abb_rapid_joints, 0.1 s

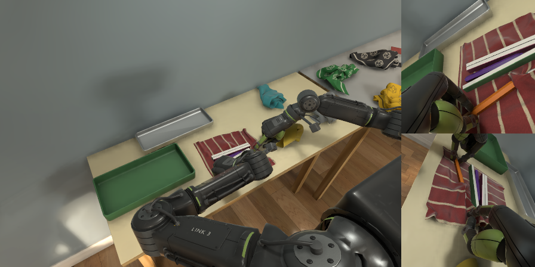R joints 39 43 -49 102 74 -64 -29, 444 -128 789, -1 1 -100, 34 94 1, 0, tips 33 78 95, 29 111 121, 5 40 64, -10 38 59, -22 37 55. L joints 60 35 -90 124 24 -98 101, 404 100 797, 0 0 -100, -97 -24 0, 0, tips 15 -37 125, 16 -58 126, 7 -44 66, -10 -41 59, -22 -41 53. Torso joints 380. Base. Camera 53 390 1515, 59 -32 -74, -50 -87 -2
T_ROB_R: MoveAbsJ [38.5,42.7,-49.0,102.4,73.6,-64.4,-28.9], vmax, fine, tool0;
T_ROB_R: g_MoveTo 0.0;
T_ROB_R: Set_thumb [32.7,77.7,94.7];
T_ROB_R: Set_index [28.9,110.8,121.5];
T_ROB_R: Set_middle [5.4,40.0,64.1];
T_ROB_R: Set_ring [-10.0,37.5,58.5];
T_ROB_R: Set_little [-22.2,37.0,54.6];
T_ROB_L: MoveAbsJ [60.3,34.6,-89.6,123.8,24.1,-97.9,100.8], vmax, fine, tool0;
T_ROB_L: g_MoveTo 0.0;
T_ROB_L: Set_thumb [15.1,-36.7,124.9];
T_ROB_L: Set_index [15.9,-57.7,126.0];
T_ROB_L: Set_middle [6.6,-44.1,66.2];
T_ROB_L: Set_ring [-10.3,-41.4,59.0];
T_ROB_L: Set_little [-21.6,-40.8,53.0];
Set_torso [379.7];
Set_base [0.0,0.0,0.0];

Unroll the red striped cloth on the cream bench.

T_ROB_R: MoveAbsJ [38.6,42.7,-49.0,102.4,73.5,-64.5,-28.8], vmax, fine, tool0;
T_ROB_R: Set_thumb [32.7,77.6,94.7];
T_ROB_R: Set_index [28.7,109.9,122.1];
T_ROB_R: Set_middle [5.3,40.0,64.0];
T_ROB_R: Set_ring [-10.2,37.5,59.1];
T_ROB_R: Set_little [-22.1,37.4,54.6];
T_ROB_L: MoveAbsJ [59.7,36.1,-90.1,124.5,23.7,-97.3,100.8], vmax, fine, tool0;
T_ROB_L: g_MoveTo 0.3;
T_ROB_L: Set_thumb [16.1,-46.3,122.1];
T_ROB_L: Set_index [17.7,-48.6,123.7];
T_ROB_L: Set_middle [6.6,-43.9,66.5];
T_ROB_L: Set_ring [-9.6,-40.9,59.8];
T_ROB_L: Set_little [-21.2,-40.8,52.8];
Set_base [-0.1,0.1,0.0];
